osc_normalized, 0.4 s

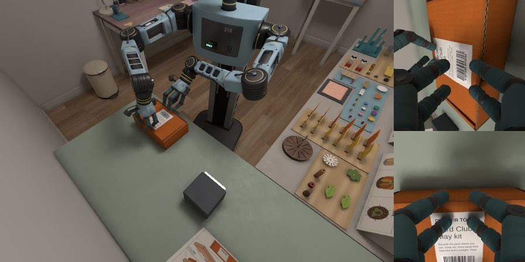R 561 -144 88, 13 -4 -99, -30 -95 0, 22, tips 19 -19 131, 19 19 131, -19 17 130, -19 -18 130. L 430 -106 104, 73 -24 -64, -61 19 -77, 22, tips 18 19 132, 19 -19 131, -19 -19 131, -19 20 131. Base. Camera 921 295 752, -52 -27 -81, -46 89 0

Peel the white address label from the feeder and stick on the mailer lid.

[0.002, 0.000, -0.001, 0.000, 0.000, 0.000, 0.61, 0.000, 0.000, 0.000, 0.000, 0.000, 0.000, 0.000, 0.000, 0.000, 0.000, -0.007, -0.002, -0.003, -0.003, -0.001, 0.000, 0.000, 0.000, 0.62, 0.000, 0.000, 0.000, 0.000, 0.000, 0.000, 0.000, 0.000, 0.000, 0.000, 0.000, 0.000, 0.000, 0.000, 0.000]
